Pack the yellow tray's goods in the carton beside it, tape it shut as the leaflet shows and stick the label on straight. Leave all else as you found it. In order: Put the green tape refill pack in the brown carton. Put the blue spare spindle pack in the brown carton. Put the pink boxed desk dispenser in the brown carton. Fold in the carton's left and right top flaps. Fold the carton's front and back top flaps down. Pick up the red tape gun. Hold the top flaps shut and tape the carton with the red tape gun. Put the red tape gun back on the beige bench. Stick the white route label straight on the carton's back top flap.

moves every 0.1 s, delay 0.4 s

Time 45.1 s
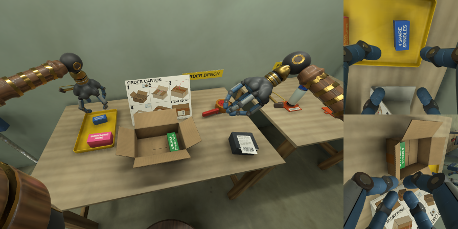C545 R563608367431571487438450560019t500481679i520500679m500520679r480500679e654591287 L380640413494598519409487539093t500556679i557500679m500444679r444500679e341572304 E509545

L502498499
hold
hold
hold
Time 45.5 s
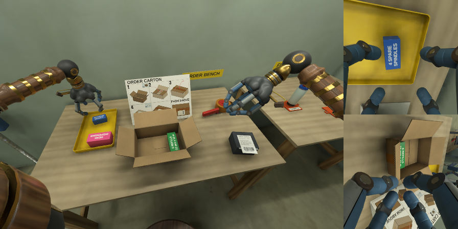C545 R563607367431571487438450560019t500481679i520500679m500520679r480500679e655591287 L372647415493598519409486539093t500556679i557500679m500444679r444500679e341573303 E509545

L501507499
L501516499
L502526499
L502533499
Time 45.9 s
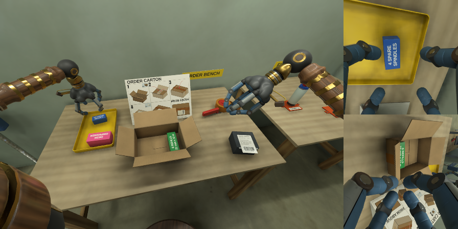C545 R563607367431571487438450560019t500481679i520500679m500520679r480500679e654591287 L373646416492598519409485539093t500556679i557500679m500444679r444500679e341573304 E509545

L502535499e505518505
L502533499
L502527499
L501523498
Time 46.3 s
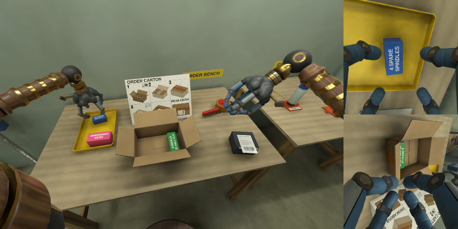C545 R563607367431571487438450560019t500481679i520500679m500520679r480500679e654591287 L373657416492598519409485539093t500556679i557500679m500444679r444500679e342580304 E509545

L500515499
L501510499
L501504499
hold
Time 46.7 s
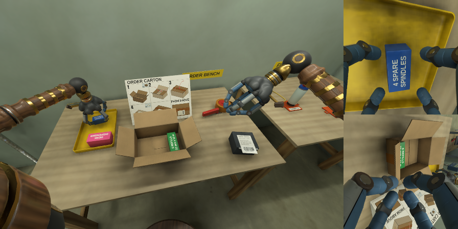C545 R563607367431571487438450560019t500481679i520500679m500520679r480500679e654591287 L373671416492598519409485539093t500556679i557500679m500444679r444500679e343587304 E509545

hold
Lt500495500i494500500m500506500r506500500
Lt500489500i489500500m500511500r511500500
Lt500488500i488500500m500512500r512500500
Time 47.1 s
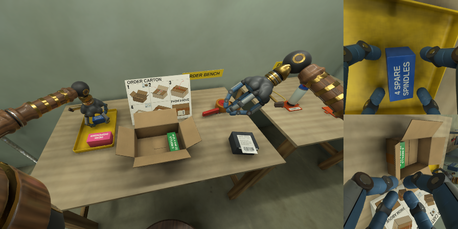C545 R563607367431571487438450560019t500481679i520500679m500520679r480500679e654591287 L373674416492598519409485539093t500556679i557500679m500444679r444500679e344589305 E509545

Lt500488500i488500500m500512500r512500500
hold
Lt500497499i495500498m500506498r505500498
Lt500495497i491500496m500509496r508500496
Lt500493496i488501495m500511495r511499495
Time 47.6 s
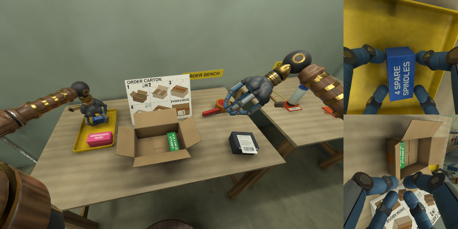C545 R563607367431571487438450560019t500481679i520500679m500520679r480500679e654591287 L373674416492598519409485539068t500543679i545500679m500456679r456500679e344589305 E509545

L500492499i490501497m499509497r509499497
L500481499t500495498i491502497m498508497r508498498e499489502
L500472499i492503497e499484504
L501470499i492504497e499484503
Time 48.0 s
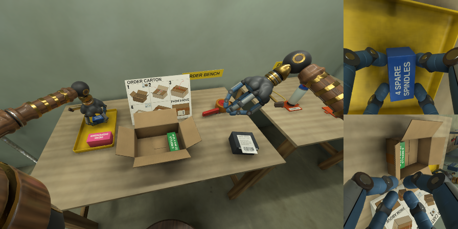C545 R563607367431571487438450560019t500481679i520500679m500520679r480500679e654591287 L373674416492598519409485539061t500540678i541499678m501460678r460501677e344589305 E509545

L501477499m497507498
L501489499
hold
Li492505498m496507498r507496498
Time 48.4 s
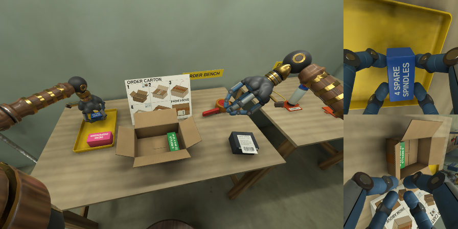C545 R563607367431571487438450560019t500481679i520500679m500520679r480500679e654591287 L373666416492598519409485539059t500539677i540498678m502461677r461502677e343585304 E509545

hold
L501493498500499500500
L502482498
L506470496500496500500i492506497
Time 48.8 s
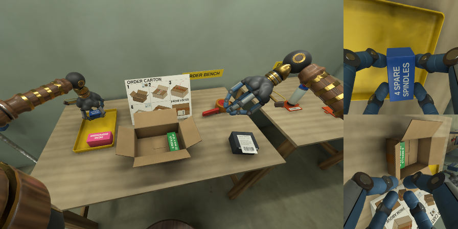C545 R563607367431571487438450560019t500481679i520500679m500520679r480500679e654591287 L373662416492598519409485539059t500539677i540499678m501461678r461502677e342582304 E509545

L512460492500491500500
L519456488500487500500e501475505
L523455485500485500500
L527460483500484500500i492507497m495507498r506495498
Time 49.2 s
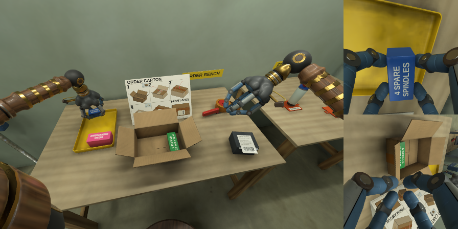C545 R563607367431571487438450560019t500481679i520500679m500520679r480500679e655591287 L375655415492598519408485536059t500540677i540499678m501461678r461501678e342578304 E509545

L531470480499483500500
L535480477499482500500e507488512
L539488475499481500500e509490515
L542494473499480500500m494506497e509495515
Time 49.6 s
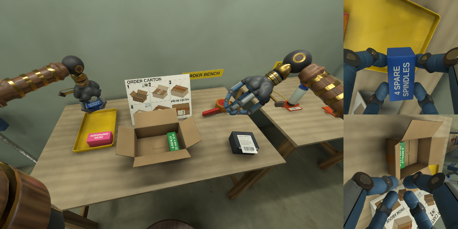C545 R563607367431571487438450560019t500481679i520500679m500520679r480500679e654591287 L382638410488598518403485518059t500540677i540499678m502461678r461501678e342570304 E509545

L545498471499479499500e512499519
L546499470499479499500e514500521
L546498470500479500500
L546500470499479500500e518492525
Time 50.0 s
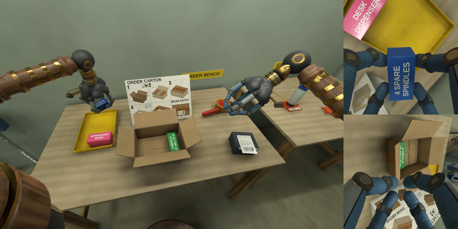C545 R563608367431571487438450560019t500481679i520500679m500520679r480500679e654591287 L398631400483598514402485490059t500540677i540500678m501461678r461501678e344565308 E509545

L547499471499480499500e520479525
L546500471499479499500e522486526
L546501470499479499500e524497527
L545500471499480499500m493506498r507494498e526488526
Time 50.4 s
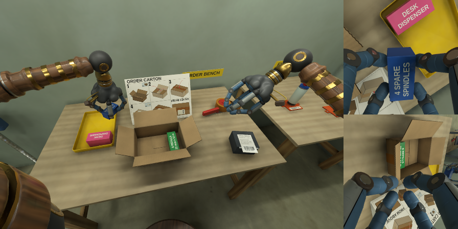C545 R563607367431571487438450560019t500481679i520500679m500520679r480500679e654591287 L420630385480598507412485455059t500540677i540500678m501461677r461501678e350561318 E509545

L542501472499482500500e528481525
L542505472499485500500e528490525
L544512471500487499500e529504526
L539515474500492499500e527511524
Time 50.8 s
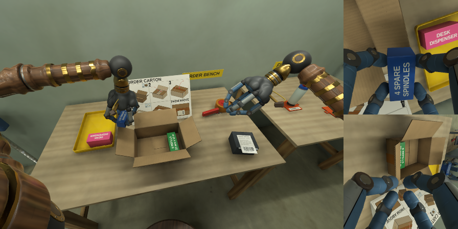C545 R563607367431571487438450560019t500481679i520500679m500520679r480500679e654591287 L440630373479598501430486430059t500540677i540500678m501461677r461501678e360555328 E509545

L528515481499497499500e521511518
L517511488e513509511
Le506508505
L500500498
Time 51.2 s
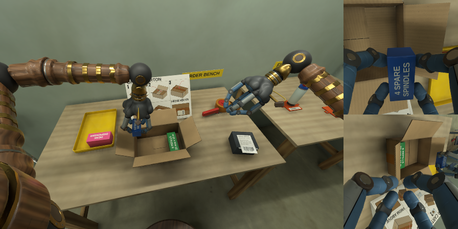C545 R563607367431571487438450560019t500481679i520500679m500520679r480500679e654591287 L458635361478598497445485418059t500540677i540500678m501461678r461501678e372553339 E509545

hold
hold
hold
hold
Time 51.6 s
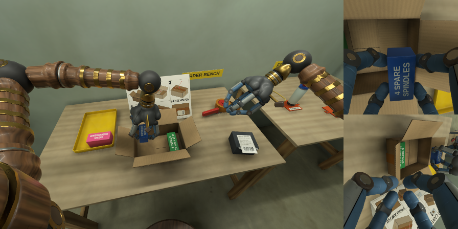C545 R563607367430571487438450560019t500481679i520500679m500520679r480500679e654591287 L462638358479598496445485418059t500540677i540500678m501461678r461501678e375556342 E509545

L499499500
hold
L499500499
Lm493507497r507493497
hold
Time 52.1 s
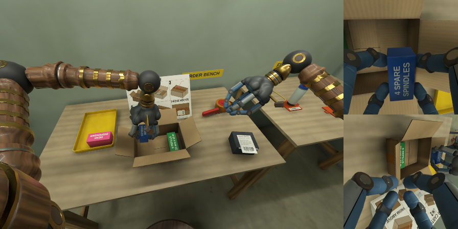C545 R563607367430571487438450560019t500481679i520500679m500520679r480500679e654591287 L462638358479598496445485418059t500540677i540500678m501461678r461501678e375556342 E509545

L499501499
L499509499
L499520500
L500530500e503517504
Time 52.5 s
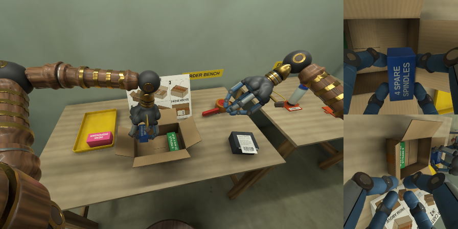C545 R563607367430571487438450560019t500481679i520500679m500520679r480500679e654591287 L462638358479598496445485418059t500540677i540500678m501461678r461501678e375556342 E509545

L500536499e503519504
L500537499
L500537499
L499535499
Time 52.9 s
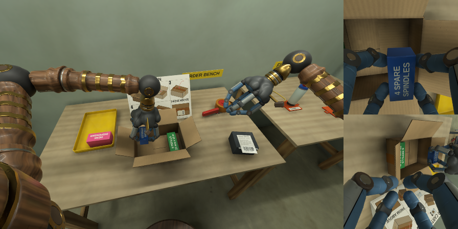C545 R563607367431571487438450560019t500481679i520500679m500520679r480500679e654591287 L462647358479598496445485418059t500540677i540500678m501461678r461501677e376561343 E509545

L499531499
L500524498e504513502
L500517499
L499511500
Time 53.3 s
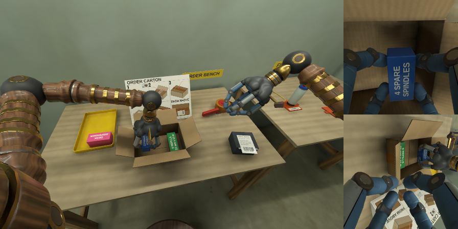C545 R563608367430571487438450560019t500481679i520500679m500520679r480500679e654591286 L462664358479598496445485418059t500540677i540500678m501461678r461501677e377572344 E509545

L499507499t500496499i494504497m496505498r505496498
Lt500499499i498502499m498502499r502498499
L500500499t500501500i501500500m500499500r499500500
Lt500502500m500499500r499500500
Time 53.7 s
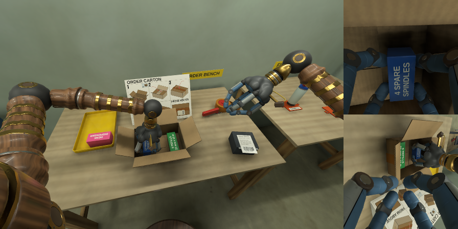C545 R563607367430571487438450560019t500481679i520500679m500520679r480500679e654591287 L462672358479598496445485418059t500540677i540500678m501461678r461501677e378576344 E509545

Lt500502500i502501500m499498500r498499500
Lt500503500i503501500m499497500r497499500
Lt500504500i504501500m499496500r496499500
Li504501500r496499500
Li502500500r498500500
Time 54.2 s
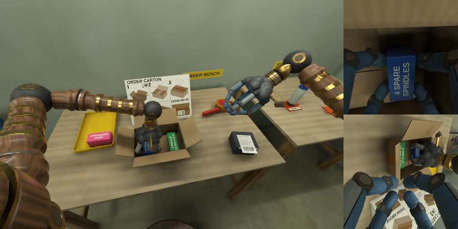C545 R563607367430571487438450560019t500481679i520500679m500520679r480500679e654591287 L462673358479598496445485418062t500541677i541499678m502460678r460502678e378577344 E509545

Li502500500m500497500r498500500
L499498499t500501501i502500501m499497501r498499501
L499491499t500502501m499497501r497499501
L500481499i502500501
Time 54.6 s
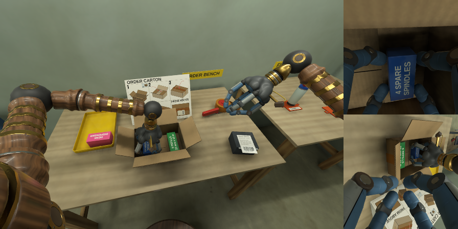C545 R563607367430571487438450560019t500481679i520500679m500520679r480500679e654591287 L462673358479598496445485418070t500546677i546500678m501456678r455501678e378577344 E509545

L500470499m500498500
L498462499e497477499
L493459500m500499500e492473495
L488458502500500499500e487476490
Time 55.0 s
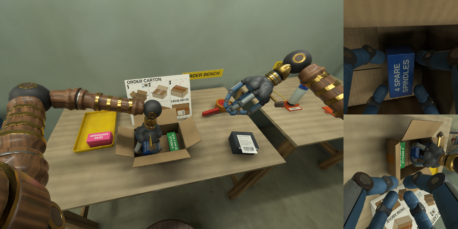C545 R563607367430571487438450560019t500481679i520500679m500520679r480500679e654591287 L462669358480598496445485418075t500547678i547500679m500453679r453500678e377574344 E509545

L481459503500500498500e481477484
L475460504500500498500t500502500i501500499m500499500r498500500
L469465505500500497500i501500499
L464473506500501496500t500503500i503500500m500497500r497500500
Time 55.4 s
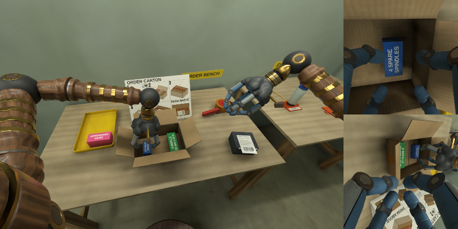C545 R563608367430571487438450560019t500481679i520500679m500520679r480500679e654591287 L460654359480598496445486418076t500548678i548500679m500452679r452500678e375567342 E509545

L460482507501500496500t500505500i506500500m500495500r495500500e469495466
L459490507501500497500t500503500i504500500m500496500r497500500e471496466
L456495508500500496500t500507500i508500500m500492500r492500500
L453498509501500496500t500503500i503500500m500497500r497500500
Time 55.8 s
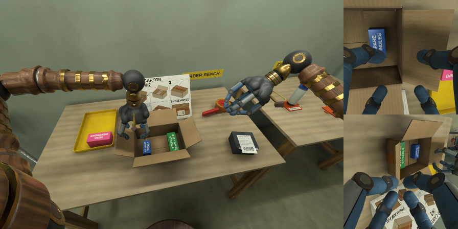C545 R563607367430571487438450560019t500481679i520500679m500520679r480500679e654591287 L449638361484599497444489418079t500549678i549500678m500451679r451500679e363557332 E509545

L452499508501500496500t500507500i508500500m500493500r492500500
L452500508501500496500t500503500i503500500m500497500r497500500e478508463
L455501508501500496500t500508500i508500500m500492500r492500500e482506466
L457503508501500497500t500503500i503500500m500497500r497500500e486506471
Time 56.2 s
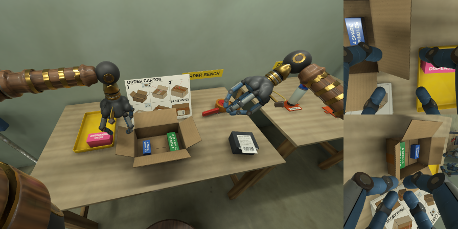C545 R563607367430571487438450560019t500481679i520500679m500520679r480500679e654591287 L430633365491600498443493418092t500556678i555500678m500444679r445500679e349555315 E509545

L456509508501500498500t500507500i508500500m500492500r492500500
L455514508501500499500t500505500
L464516506
L476512504
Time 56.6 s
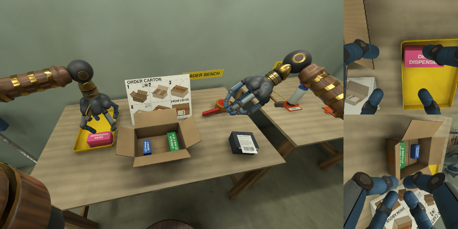C545 R563607367431571487438450560019t500481679i520500679m500520679r480500679e654591287 L407634370499600499443499418106t500563678i562500678m500438679r438500679e337560294 E509545

L489506502e500502500
Le501499503
hold
L502499498500500500500
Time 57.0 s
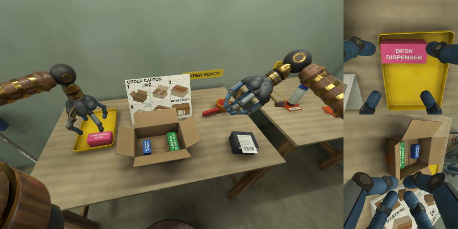C545 R563607367431571487438450560019t500481679i520500679m500520679r480500679e655591287 L391640373500600500442500418116t500568678i568500678m500432679r432500679e334566286 E509545

L501500498
L500507499
L500516500
L500526500e502514505
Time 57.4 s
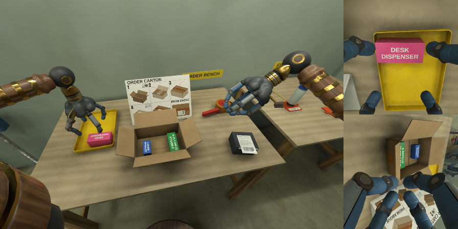C545 R563608367431571487438450560019t500481679i520500679m500520679r480500679e654591287 L391642373500600500442500418116t500568678i568500678m500432679r432500679e333566286 E509545

L501533500e502516505
L501535499e502518504
L500533499
L500527499
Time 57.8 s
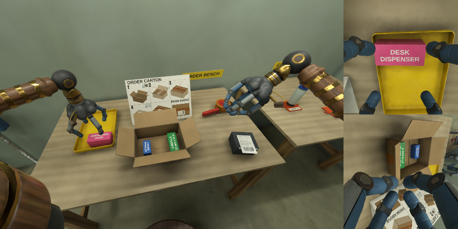C545 R563608367431571487438450560019t500481679i520500679m500520679r480500679e654591287 L390649373500600499443500418116t500568678i568500678m500432679r432500679e334571286 E509545

L500522499
L501515499
L501510499
hold
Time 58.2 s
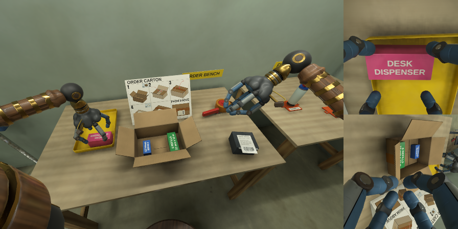C545 R563607367431571487438450560019t500481679i520500679m500520679r480500679e654591287 L390664373500600499442500418116t500568678i568500678m500432679r432500679e334578287 E509545

hold
Lt500497500i497500500m500503500r503500500
L500499499t500492500i492500500m500508500r508500500
Lt500488500i488500500m500512500r512500500
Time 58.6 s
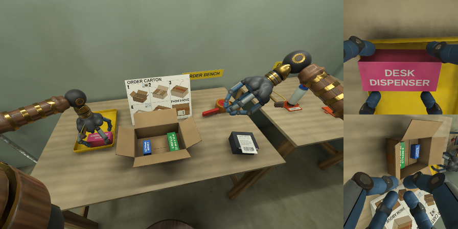C545 R563607367431571487438450560019t500481679i520500679m500520679r480500679e654591287 L390669373500600500442500418116t500568678i568500678m500432679r432500679e335582287 E509545

Lt500488500i488500500m500512500r512500500
Lt500489500i488500500m500512500r512500500
Lt500500501i499500500m500501500r501500500
Lt500500499i497500499m500502499r503500499
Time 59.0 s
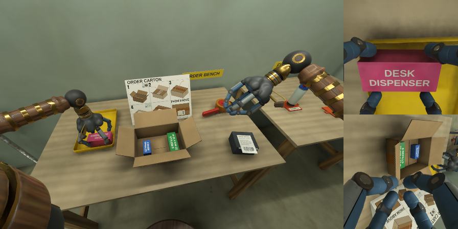C545 R563607367431571487438450560019t500481679i520500679m500520679r480500679e654591287 L390669373500600500443500418106t500563679i563500679m500437679r437500679e335581287 E509545

Lt500497498i494500498m500506498r507500498
L501497499t500494497i490500497m500510497r510500497
L501487499t500495499r508500498
L500475499t500493499i490499498m501509498r509501498e499485502
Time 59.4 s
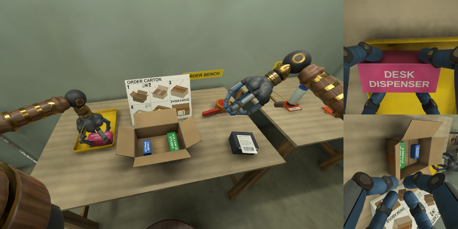C545 R563607367431571487438450560019t500481679i520500679m500520679r480500679e654591287 L390669373500600500443500418089t500554679i554500679m500446679r446500679e335581287 E509545

L500470498t500493499e499482502
L501471499r509502498e500485503
L501482499i492498498e500492502
Lm502509498r509503498e501498503
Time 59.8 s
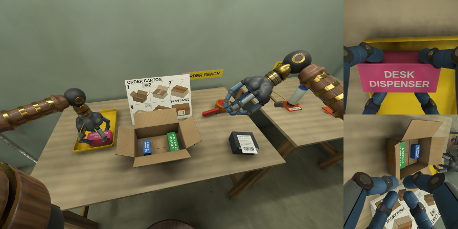C545 R563607367431571487438450560019t500481679i520500679m500520679r480500679e654591287 L390664373500600500443500418083t500552678i551501677m499449677r449499678e334578286 E509545

hold
L501498499
hold
hold
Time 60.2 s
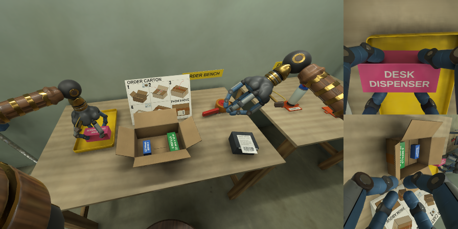C545 R563607367431571487438450560019t500481679i520500679m500520679r480500679e654591287 L390656373500600500443500418082t500551678i551501678m499449678r449499678e334574286 E509545

Li492497498m503508498r509504498
L501498498
hold
L501498499
hold
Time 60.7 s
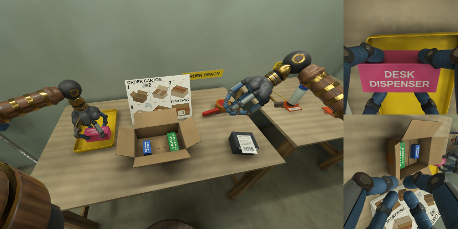C545 R563608367431571487438450560019t500481679i520500679m500520679r480500679e654591287 L390656373500600500443500418082t500551678i551501678m499450678r450499678e334574286 E509545

hold
L502487499500501500500i492496498m504508498r509505498
L504475498500503500500
L509463497500506500500e501479506
Re499500502 L515455497500510500500e503474508
L519450497500513500500e504474510
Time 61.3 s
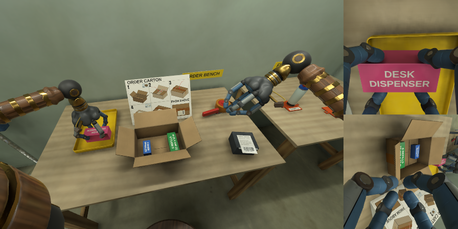C545 R563608367431571487438450560019t500481679i520500679m500520679r480500679e654591287 L391656373500600500442500418082t500551678i551501678m499450678r450499678e334573286 E509545

L522452497500514500500e506477513
L526458496500516500500e508478516
L529466495500519500500e509482518
L531475495500519500500e509489519
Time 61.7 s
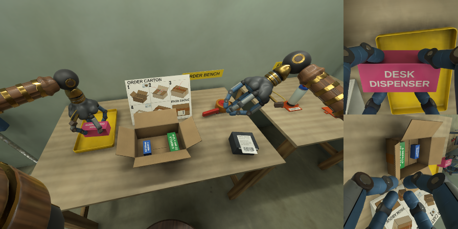C545 R563607367431571487438450560019t500481679i520500679m500520679r480500679e654591287 L395639373500600500433500426082t500552678i551501678m499450678r450500678e335563288 E509545

L533482495499519500500e510492522
L536490494499520500500i492495498m505508498r509506497e512496525
L538494494500521499500e514500527
L540497494500522499500e515501528
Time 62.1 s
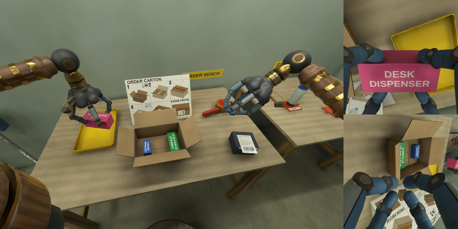C545 R563607367431571487438450560019t500481679i520500679m500520679r480500679e654591287 L407622371500600501416500446082t500552678i551501678m499450678r450500678e338555294 E509545

L541498494500523500500
L542499493500523500500
L542498493500522499500
L541498493500522499500e522503531
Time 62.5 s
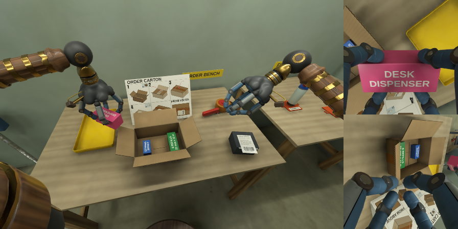C545 R563607367431571487438450560019t500481679i520500679m500520679r480500679e654591287 L423618369500600500403500475082t500552678i551500678m499450678r450500678e343553305 E509545

L541499493500523500500e523501531
L540500494500522500500e526500531
L539501494500521499500i492495498m506508498e527501529
L538503494500518499500
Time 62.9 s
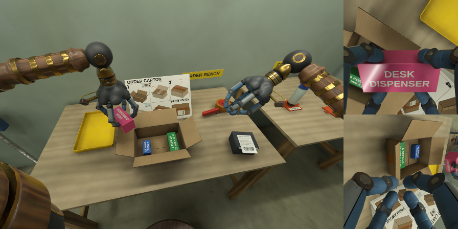C545 R563607367431571487438450560019t500481679i520500679m500520679r480500679e654591287 L442618366500600500401500511082t500552678i551500678m499450678r450500678e351554318 E509545

L536508494500515500500
L537519494500511500500
L537528494500508499500
L530527494e525517520
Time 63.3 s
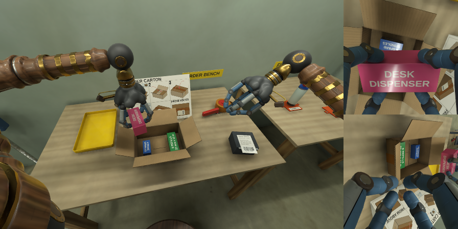C545 R563607367431571487438450560019t500481679i520500679m500520679r480500679e654591287 L459619364500600500410500543082t500552678i551501678m499450678r450500678e363555331 E509545

L520520496e517511513
L509510497e508506506
hold
hold
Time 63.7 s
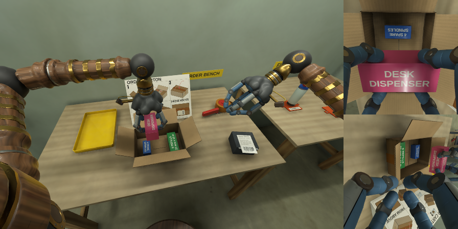C545 R563607367431571487438450560019t500481679i520500679m500520679r480500679e654591286 L476629362499600500418500557082t500552678i551501678m500450678r450500678e375561342 E509545

hold
hold
hold
L499499500i492494498m507508498r508507498
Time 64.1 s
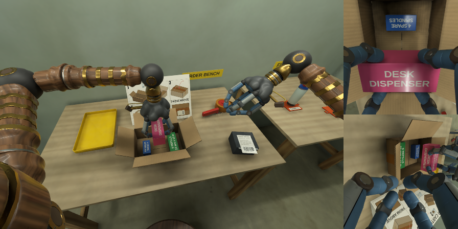C545 R563607367430571487438450560019t500481679i520500679m500520679r480500679e654591286 L480633361500600500418500557082t500552678i551501678m500450678r450500678e377562344 E509545

L498499500
hold
L499499499
hold
hold
